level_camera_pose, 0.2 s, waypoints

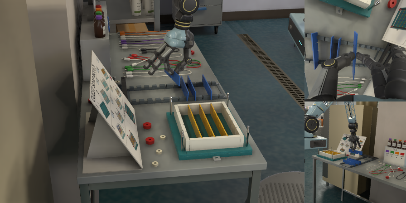R 77 713 1724, -16 99 -5, -94 -17 -30, 0, tips 0 -12 175, 30 108 170, 0 9 177, -30 110 169. Base. Camera 1736, -1 44 90, 100 2 0
R519678681484599495406483470000t500500500i500500500m500500500r500500500 B500500500

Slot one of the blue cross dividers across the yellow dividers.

R525673667486599493417484446000t500521489i500493504m500467480r500497502
